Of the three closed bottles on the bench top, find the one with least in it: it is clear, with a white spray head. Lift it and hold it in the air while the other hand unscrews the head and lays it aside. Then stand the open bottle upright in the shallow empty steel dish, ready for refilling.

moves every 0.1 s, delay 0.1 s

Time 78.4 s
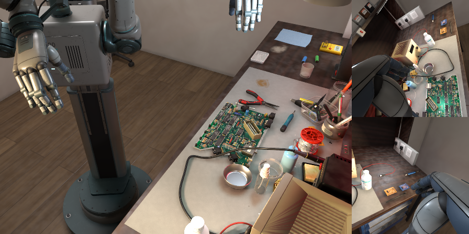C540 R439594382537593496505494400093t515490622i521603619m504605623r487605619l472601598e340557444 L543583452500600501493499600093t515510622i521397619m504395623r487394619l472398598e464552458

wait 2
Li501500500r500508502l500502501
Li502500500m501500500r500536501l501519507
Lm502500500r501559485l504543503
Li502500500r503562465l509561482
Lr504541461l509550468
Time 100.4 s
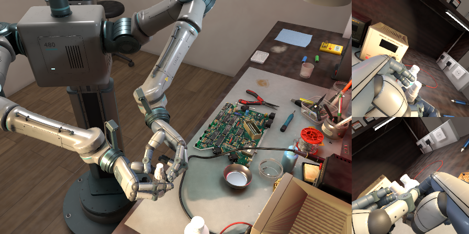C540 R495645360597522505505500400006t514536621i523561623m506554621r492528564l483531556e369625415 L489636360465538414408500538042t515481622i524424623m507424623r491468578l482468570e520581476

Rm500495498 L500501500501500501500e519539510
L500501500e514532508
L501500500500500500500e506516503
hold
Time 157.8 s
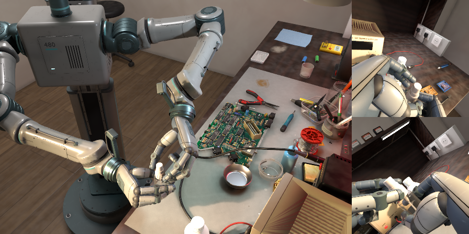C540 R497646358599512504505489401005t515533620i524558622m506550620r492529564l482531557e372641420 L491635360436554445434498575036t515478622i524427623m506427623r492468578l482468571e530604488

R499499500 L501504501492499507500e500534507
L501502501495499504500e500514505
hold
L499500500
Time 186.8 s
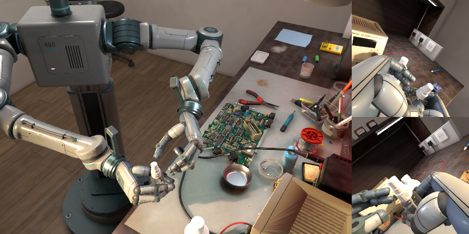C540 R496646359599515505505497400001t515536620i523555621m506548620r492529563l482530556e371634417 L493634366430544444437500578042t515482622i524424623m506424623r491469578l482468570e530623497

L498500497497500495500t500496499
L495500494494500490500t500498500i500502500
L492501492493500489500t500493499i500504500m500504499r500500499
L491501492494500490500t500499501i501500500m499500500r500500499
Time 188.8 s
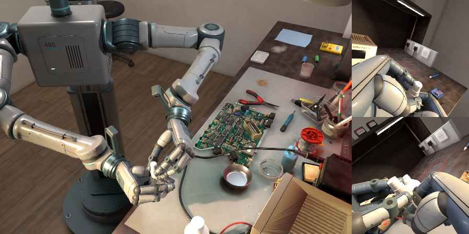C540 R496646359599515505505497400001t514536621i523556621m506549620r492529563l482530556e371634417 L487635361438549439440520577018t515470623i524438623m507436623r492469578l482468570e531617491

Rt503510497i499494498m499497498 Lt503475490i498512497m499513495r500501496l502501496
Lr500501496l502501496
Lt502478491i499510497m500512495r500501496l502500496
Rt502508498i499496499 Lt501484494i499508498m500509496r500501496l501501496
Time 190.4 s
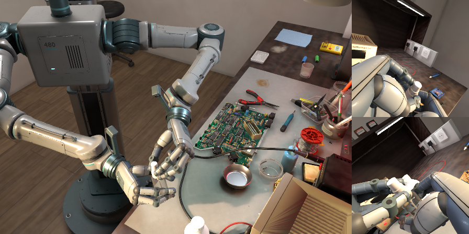C540 R496646359599515505505497400027t515526622i523569623m506568622r492531576l482532568e370634417 L487635361438549439439520577016t515468622i523439622m506436622r492472565l483469557e531617491

R496502501501500497500r500502504l500500502 L500500499500500502500
R495502502501500496500r500501502 L500500499501500504500
R494501502502500495500r500500499 L501500500503500506500
R495501501502500496500r500499498 L501500500503500506500
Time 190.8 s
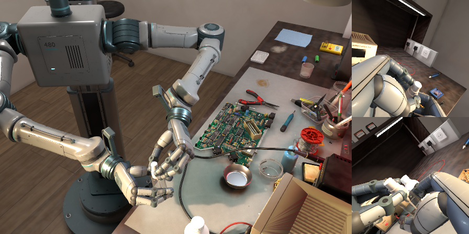C540 R494647360599510505505499400027t515526622i523569623m506568622r491532580l482532571e368639419 L487635361436547439439516577016t515468622i523439622m506436622r492471564l483469556e531617491

R496501501502500497500 L500500500502500506500
R497501501501500497500 L500500500502500506500
R498501500
hold
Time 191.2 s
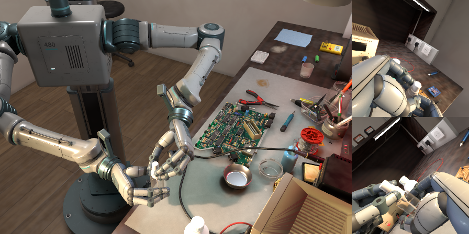C540 R493647360600505505505500400027t515526622i523569623m506568622r491532579l482532571e367643420 L488635361432544441438508578016t515468622i523439622m506436622r492471564l483469556e531617491

hold
hold
Rt500506500i500494500m500496501 L500500499503500501500
L500500499505500502500
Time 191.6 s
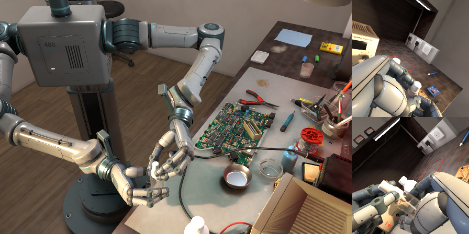C540 R493647360600505505505500400027t515526622i523569623m506568622r491532579l482532571e367643420 L488635361432544441438508578016t515468622i523439622m506436622r492471564l483469556e531617491

Ri500493499m500496500 L500499500505500502500
Rt500505500i500494499m500494500 L500499500505500501500
R501500501t500500499i500499500m500494500 L500500500503500501500
Ri500501500
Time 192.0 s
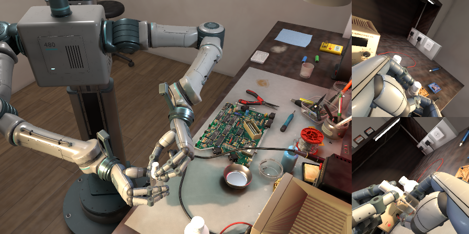C540 R493647360600505505505500400016t515531623i524563623m506562623r491531579l482532571e367643420 L488635361431547445437500578016t515468622i523439622m506435623r492471564l483469556e531615490

Rt500500499m500494500
R500500500m500494500 L500500500
Rm500494500
Rt500505499i500496499m500498499
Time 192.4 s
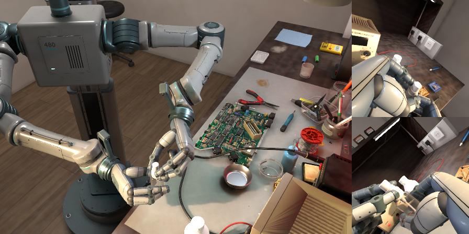C540 R493647360600505505505500400015t515530622i524564623m507556624r491531579l482532571e367643420 L488635361431546445437500578016t515468622i523439622m506435622r492471564l483469556e531615490

Rt501515495i499492498m499494496r500499496l501500498
Rt502524491i498487497m499490494l502499496
Rt503526489i498488497m499488493r500499496
Rt502524490m499490495r500499496l502500496
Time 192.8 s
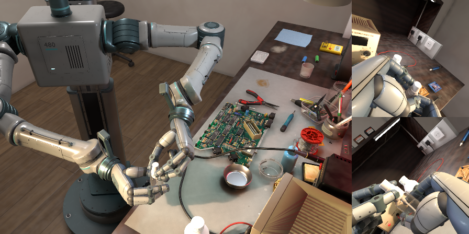C540 R493647360600505505505500400010t515532621i523560622m506554622r491531576l482532569e367643420 L488635361431546445437500578016t515468622i523439622m506435622r492471564l483469556e531615490

Rr500499496l502500496 Lt502482493m499511496
Rm499492496r500499496 Lt502481493i499508498
Rr500499496l501499496 L500500500500499500500
L500500500500496500500
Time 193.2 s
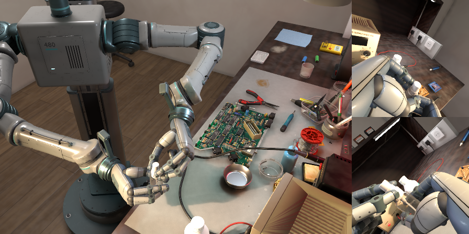C540 R493647360600505505505500400008t515533621i523560622m506553621r492530572l483531563e367643420 L488635361431546445437499578015t515468622i523439622m506436622r492471564l483469556e531615490

Rr500499496l500499496 L499500501500492500500
L499500501500489500500
Rt503523490r500499496l501500498 L499500501500489500500
Rr500500496l501501498 L499500501500490499500
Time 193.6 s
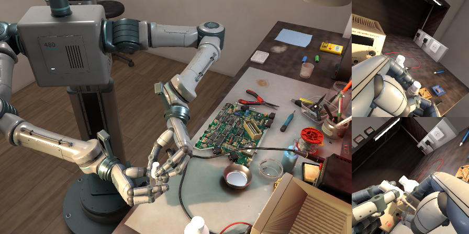C540 R493647360600505505505500400008t515533621i523560622m507553621r492529568l483530559e367643420 L488635361438546437428499570015t515468622i524439622m506435623r492471564l483469556e531615490

L500500500500490499500
L500500500500493500500
Ri498488497m498492496r500500497 L500500500t503479491i498510497m500514494
Lt503476490i498511497m500515493
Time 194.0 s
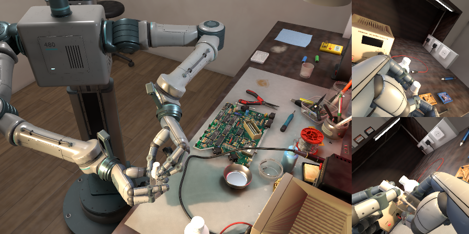C540 R493647360600505506506500400008t515534621i523560622m508553621r492529566l483531557e367643420 L487635361446547430421499561015t515468621i524439622m506435623r492471564l483469556e531613488

R500500500500501500500 Lt504474488i498513496m499517492
hold
Lt502477491i499511497m499515494
Lt502481493i499509498m500514494l501500500
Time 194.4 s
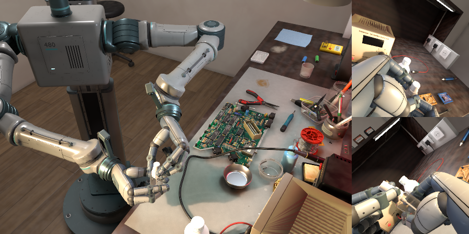C540 R493647360600505505505500400008t514534620i523560622m506553621r492529565l483531556e367643420 L487635361446547430421499561015t515467621i523440622m506435623r492471564l483469556e531613488

Lt502480492
Lt502478491i498510497m499515493
L500500500500495500500t502479491i498509497
Rt505522491 L499499501500491500500m498514494
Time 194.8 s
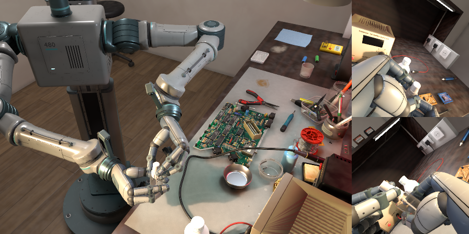C540 R493647360600505505505500400008t514534620i523560622m506553621r492529565l483531556e368643420 L488635361446547430420499561015t515468621i524440622m507435623r492471564l483469556e531612488

L499499501499490499500
L499499501499489499500
L499500501500489500500
L498500500500490500500
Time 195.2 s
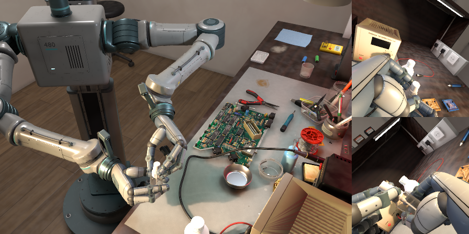C540 R493647360600505505505500400008t515534621i523560622m506553621r492529564l483531556e367643420 L487635361456546423413500550015t514467621i523439622m505435623r492471564l483469556e530609485

L499500500500494500500t504481493m500515493
hold
hold
Rt505526489i498486496m499491496
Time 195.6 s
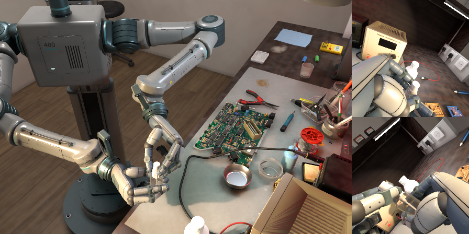C540 R493647360600505505505500400008t515534621i523560622m506553621r492529564l483531556e367643420 L487635361463546420409499542015t514467621i523439622m505435623r492471564l483469556e529606482

Rt506528487i498484495m499490495
Rm499489495
Rt506528486
Lt505478491i498512496m500517491
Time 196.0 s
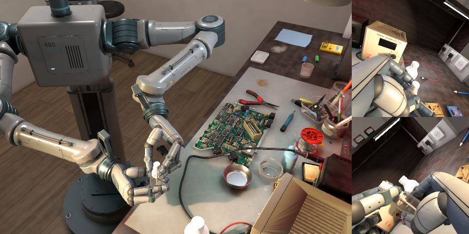C540 R493647360600505505505500400007t515534621i524559622m507552621r492529564l483531556e367643420 L487635361463546420409499542015t514467621i523439622m505435623r492471564l483469556e529606482

Rm497489494 Lt506475489i498514496m500519491
L500500500500499499500t506469485i497517495m499522489
L500500500498499496500t506467483i497517494m498522488
L500500500497499494500t506466483i497518494m499523488
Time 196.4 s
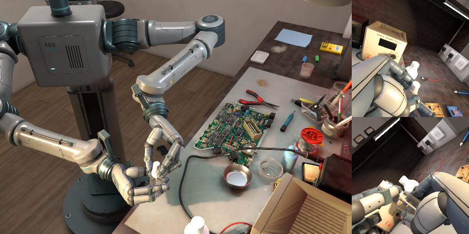C540 R493647360600505505505500400007t516534620i524559622m509552621r492529564l483531556e368643420 L487635361463547420409500541014t515467621i523440622m506435623r492471564l483469556e529606481

L500500501498499495500
hold
hold
L501499499500500500500
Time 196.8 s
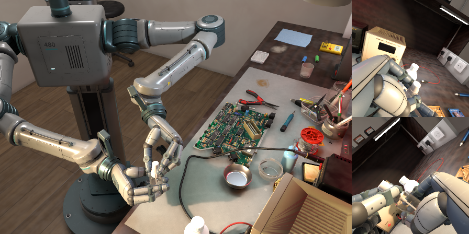C540 R493647360600505505505500400006t515534620i524559622m509552622r492529564l483531556e368643420 L487635361466546418409506541014t516468621i523441622m511437622r492471564l483469556e529606481

hold
hold
R498500501500514500500e504508504 L499499500500485499500
R498500501500525500500 L496498501500473499500
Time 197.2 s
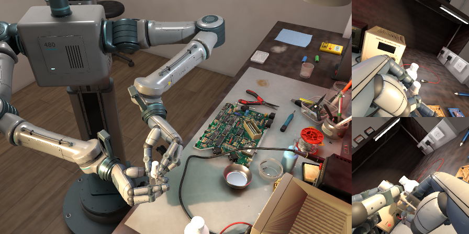C540 R493647360600505502502500400007t515534620i524559622m509552622r492529564l483531556e368644420 L487635361468547418408506539014t517468622i523441622m511437622r492471564l483469556e528602477

R496500500501519500500 L496498501499479499500
Rt504525489i497484495
R499501500500503500500
Lt507465481
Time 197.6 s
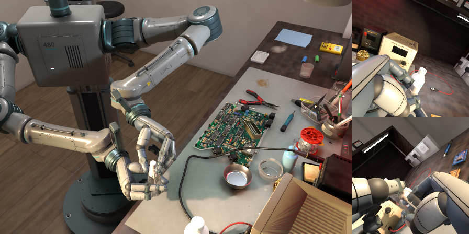C540 R493647359598505482482500402004t516536619i525559622m508551621r492529564l483531556e371645422 L486635361487547413402506518014t515468621i523441622m511437622r492471564l483469556e524594468

Li498515495m494522488
Rt504520492i497489496m497492495 Lt506466483i498514495m494521488
Rt501507498i499496499m499498499r500500499l500500501 Lt505469486i498512496m495520490
Rt500499500i500501500m501501500r500500501l500500501 Lt505472487i498510496m496518490
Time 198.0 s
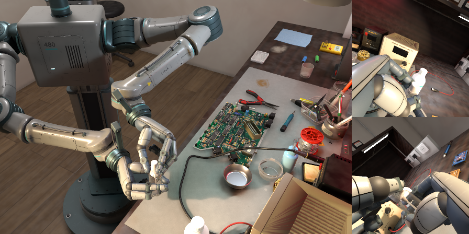C540 R493647359598506481481500402004t516535619i525558622m507551621r492529564l483531556e371645422 L486635361488547412402506517013t516468621i524442622m509437622r492471564l483469556e523594468

Rt500497500i500503501m502503500r500500501l501500500 Lt504473488i498509497m496518491
Rt500496500i500504501m502505500r499500500l501500500 Lt503477491i499507498m497515492
Rt500492501i500512501m500515500r500500503l500500506 L500500500500499500500t502479491m500514493
Rt500491501i498510500m500518500r499500505l499500505 Lt501482493i499505499m500513494
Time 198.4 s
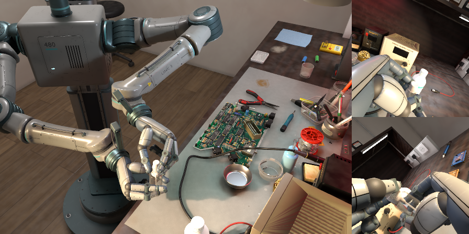C540 R492647359598505481481500402014t516530620i526562623m509555621r492529565l483531556e370645422 L487635361489547412402507516013t518467621i524442622m505437622r492471564l483469556e523594468

Rt499492502i498505500m498512501r499502510l499501510 L499500500t500485495i499503499m500510496
Rt499500501m498504501r499502509l500501505
Rt500504501m498499501r500503509 Lt499485495
Rt500505500i500499500r500502506l500500505 Lt500483494i499504499
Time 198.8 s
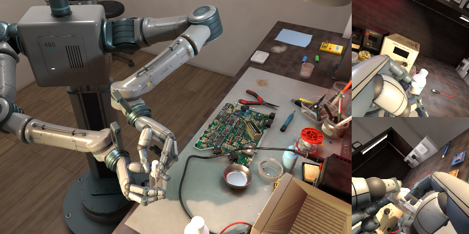C540 R492647359598505481481500402033t515522622i524570623m508570622r491530574l482531565e371645422 L487635361489547412401507516014t517468622i524441622m505437622r492471564l483469556e523593468

Rr500502506l500501506 Lt501480493i499505499m500512495
L500500500500501500500t501478491i499507498m500513494
R500499500500497500500 L502500499500508500500t501477491m500514494
R500499500500494500500r500500501 L503501499500515500500
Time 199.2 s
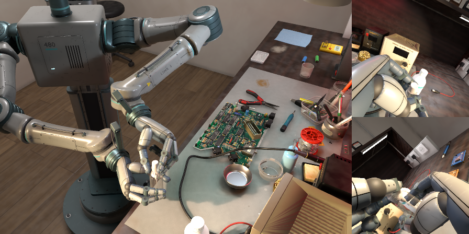C540 R492647359598505481481500402027t515526622i524569623m507569623r491533581l482532570e371645422 L487635361489547412402507516014t516468622i523441622m505437622r492471564l483469556e523594468

R501500500500493500500 L504501500500517501500t501480492i499505499m500513494
R501500500500493500500r500499499 L503500500500517501500t501478490i499506498m500515493
R500499499500492500500 L502501499500518500500t500485494i499502499m500511495
R500499499500492500500r500499498 L502501498500518500500
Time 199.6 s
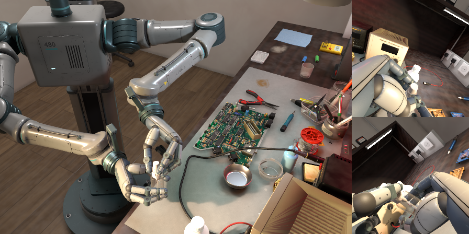C540 R493647360600505492492500400027t515527622i524569623m507569623r491532581l482532571e368644420 L487635361465547419410506542012t516467622i523443622m505437622r492471564l483469556e530607482

R501500500500493499500 L503501498500518500500t499484494m501512495
R501500500500494500500r500499498 L503501499500518501500t500482493i500504499m501514494
R500500500500495500500r500499498 L502500499500519501500t499486495i500502500m500512495
R500499500500496500500r500500497 L501500498500519500500t499485495m499513495
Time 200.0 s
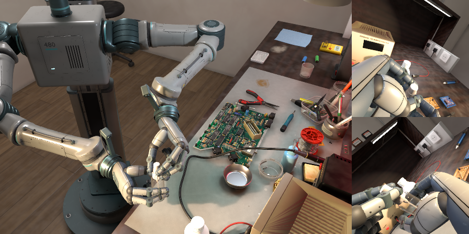C540 R493646360600505501501500400027t515527622i524569623m507569623r491531580l482532571e368643420 L488635361447547429422506562013t516467622i523442621m506436622r492471564l483469556e531613488

Rr500500498 L501500498500517500500
Rr500500499 L501500499500516500500t499485495m500512495
L500501499501515500500
L500500499500514501500
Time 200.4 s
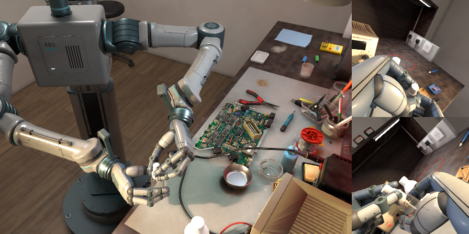C540 R493646360600505505505501400027t515527622i524569623m507569623r491531578l482532570e367643420 L488635361430547447443507582013t515468622i523442622m506436622r492471564l483469556e531615490

L500500499500513501500
L500500499500513500500
L500499499500514500500
L499498499499513501500t500482494i500504499m499514495
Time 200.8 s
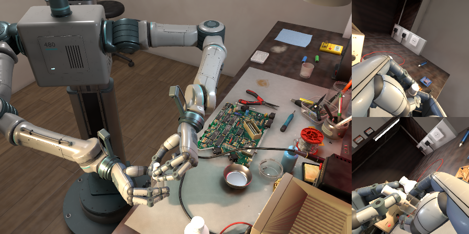C540 R493646360600505505505500400027t515527622i524569623m507569623r491531578l482532570e367643420 L488635360421547461459506591013t515468622i523442622m506436622r492471564l483469556e530611486

L498498499499508501500
hold
hold
hold
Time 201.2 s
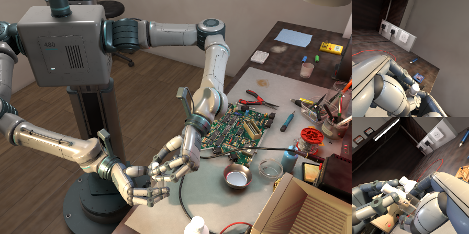C540 R493646360600505505504501400027t515527622i524569623m507569623r491531578l482532570e367643420 L488635360417546469468506594012t515468622i524443622m505437623r492471564l483469556e530610484

hold
Rr500500499 L501500500503494501500e502505504
L501499500506488503500
L500497499507486504500
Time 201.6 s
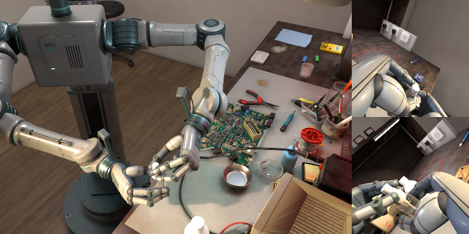C540 R493646360600505505505501400027t515527622i524569623m507569623r491531578l482532570e367643420 L488635360418546467465504593012t515468622i524443622m505437623r492471564l483469556e530611485

L500496499506487504500
L500498499503492502500
L501500499501497501500
L501500499
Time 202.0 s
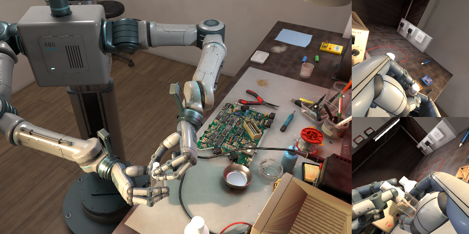C540 R493646360600505505505500400027t515527622i524569623m507569623r491531578l482532570e367643420 L488634360422545456449495586012t515468622i524443622m505437623r492471564l483469556e531612487

L500500500
hold
Rt500504500i500494500m500495500
R501501499
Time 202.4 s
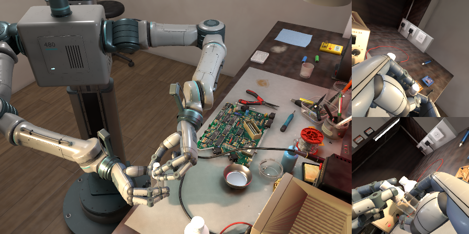C540 R493646360600505505505500400027t515527622i524569623m507569623r491531578l482532570e367643420 L488634360422545456449495586012t515468622i524443622m505437623r492471564l483469556e531612487

R502502499t500504500i500493499
Rt500504500i500494499m500495500
R501500500t500499500i500499500m500495500
Ri500502500
